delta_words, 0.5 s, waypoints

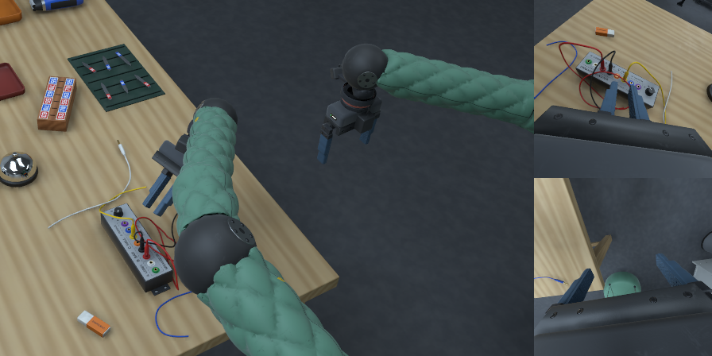R 292 1053 1172, 0 100 0, 79 0 61, 110. L -86 1122 1025, -50 62 -60, -77 0 64, 20. Camera 1214, 9 70 71, 99 -12 0

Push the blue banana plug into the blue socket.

R right 0 tipaway 0 L right 67 up 1 near 31 tipaway 18 cw 17 tipright 21
